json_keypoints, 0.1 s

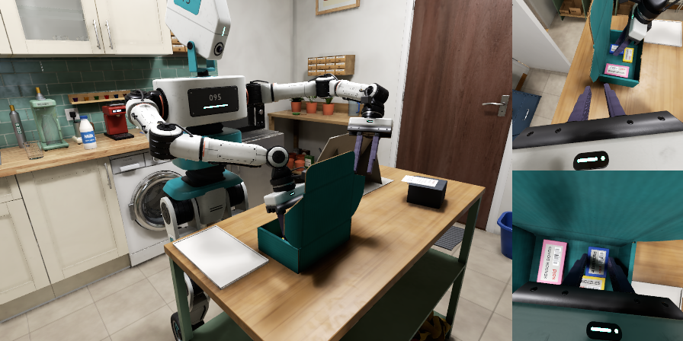R 610 -21 33, 35 2 -94, 8 -100 0, 49. L 613 241 201, 24 -53 -82, -91 -41 0, 32. Base. Camera 1118 -525 504, -77 55 -32, 59 80 -4
{"right": {"points": [568.4, -24.0, 145.8, 607.2, 13.5, 33.2, 612.6, -55.6, 33.4]}, "left": {"points": [585.1, 304.4, 298.6, 589.8, 230.6, 200.6, 637.0, 251.9, 200.5]}, "base": [0.0, 0.0, 0.000]}

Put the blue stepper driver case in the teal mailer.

{"right": {"points": [568.4, -24.1, 134.8, 607.4, 11.1, 22.2, 612.4, -53.2, 22.4]}, "left": {"points": [585.0, 304.4, 298.5, 589.7, 230.6, 200.6, 636.9, 251.8, 200.5]}, "base": [0.1, 0.0, 0.000]}
